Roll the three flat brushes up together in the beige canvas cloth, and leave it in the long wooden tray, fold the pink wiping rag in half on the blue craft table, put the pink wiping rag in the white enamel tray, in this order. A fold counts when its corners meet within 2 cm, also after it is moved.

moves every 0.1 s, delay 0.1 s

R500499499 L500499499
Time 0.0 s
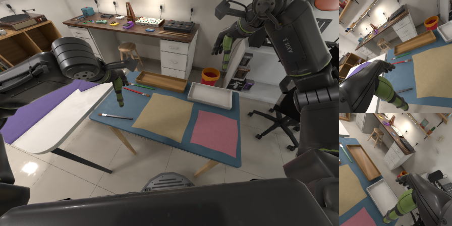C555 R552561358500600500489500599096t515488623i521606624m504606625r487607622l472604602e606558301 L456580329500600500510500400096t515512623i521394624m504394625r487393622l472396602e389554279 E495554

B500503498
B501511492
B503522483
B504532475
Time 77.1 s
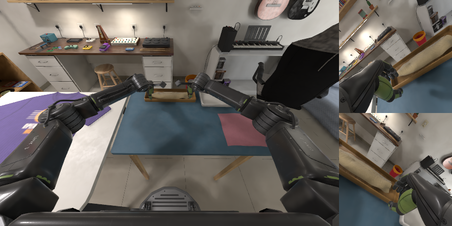C549 R533618387500599514499486599034t515522624i521572626m504571625r487572622l473574609e590575302 L474618384500599514501514401035t515478624i521428626m504428625r488428622l472426609e417573300 E500549

R507505450495498504500 L524506452495503496500e493507494
R508506450496499505500 L526506452496503496500e495507495
R507507449496499505500 L526506453496503496500e498509496
R507507449496498504500 L526506453496503496500e501511497
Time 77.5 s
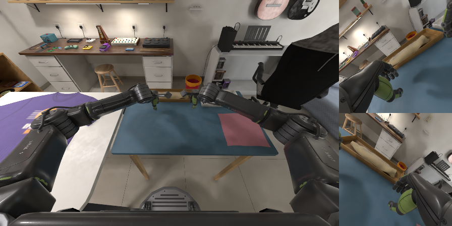C549 R537620363493599508497492600034t515522624i521572626m504571625r487572622l473574609e607578290 L485620361506599508497508400035t515478624i521428626m504428625r488428622l472426609e412578296 E500549

R507506450497498504500 L526506453496504496500e503511497
R507506450497498504500 L526506454497504496500e506512498
R506505458497498504500 L522504461497503496500e506510499
R503503477 L511502478
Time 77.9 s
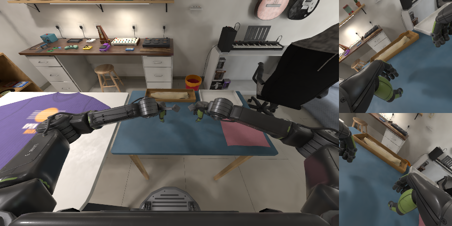C549 R540623344488599504495495600034t515522624i521572626m504571625r487572622l473574609e615578281 L496623344512599504493505400035t515478624i521428626m504428625r488428622l472426609e413581296 E500549

hold
R499500500499500500500
hold
hold
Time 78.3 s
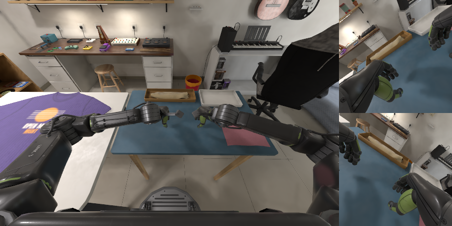C549 R540624338486599502494497600034t515522624i521572626m504571625r487572622l473574609e618578278 L499623338514599502492503400035t515478624i521428626m504428625r488428622l472426609e414583295 E500549

hold
B500496500
B500489500
B500480500
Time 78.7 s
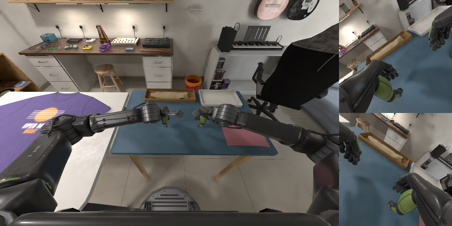C549 R541624338486599502494497600034t515522624i521572626m504571625r487572622l473574609e619578278 L499623338514599502492503400035t515478624i521428626m504428625r488428622l472426609e414583296 E500549

B500470499
B499461499
B499455499
B499449499
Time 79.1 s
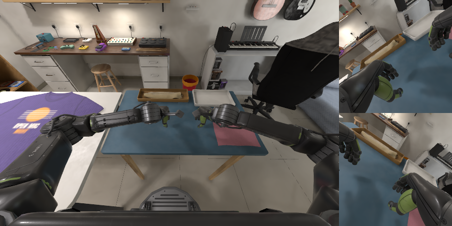C549 R541624338486599502495497600034t515522624i521572626m504571625r487572622l473574609e617578278 L499623338514599502492503400035t515478624i521428626m504428625r488428622l472426609e413583295 E500549

L500499499 B500444498
B500441498
B499439498
B499438499
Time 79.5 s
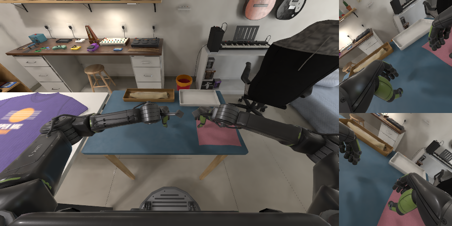C549 R541624338486599502495498600034t515522624i521572626m504571625r487572622l473574609e618578278 L499623338514599502492503400035t515478624i521428626m504428625r488428622l472426609e414583295 E500549

B499438499
B499440499
B499444499
B500450499
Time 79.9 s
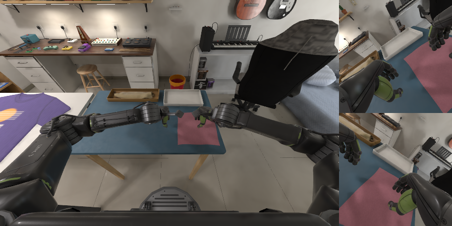C549 R540624338486599502494497600034t515522624i521572626m504571625r487572622l473574609e615578278 L499623338514599502492503400035t515478624i521428626m504428625r488428622l472426609e411583296 E500549

B500456499
B500463499
B499471499
B500479499
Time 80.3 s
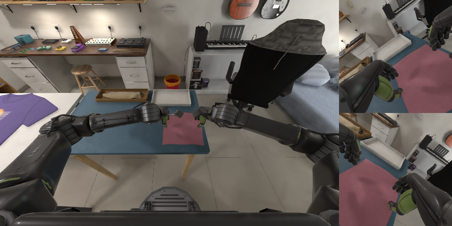C549 R540624338486599502495497600034t515522624i521572626m504571625r487572622l473574609e615578278 L498623338514599502492503400035t515478624i521428626m504428625r488428622l472426609e411583295 E500549

B500488500
hold
hold
hold
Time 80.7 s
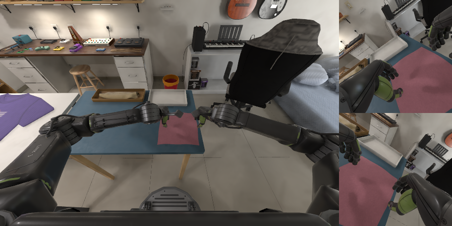C549 R540624338486599502494497600034t515522624i521572626m504571625r487572622l473574609e617578278 L498623338514599502492503400035t515478624i521428626m504428625r488428622l472426609e413583295 E500549

hold
hold
hold
hold
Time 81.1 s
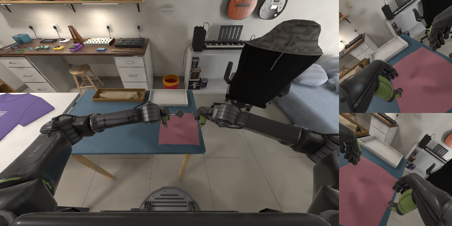C549 R540624338486599502494497600034t515522624i521572626m504571625r487572622l473574609e618578278 L499623338514599502492503400035t515478624i521428626m504428625r488428622l472426609e414583296 E500549

hold
R498500499 L498500499
R494508500 L495508500
R490517502 L491517502
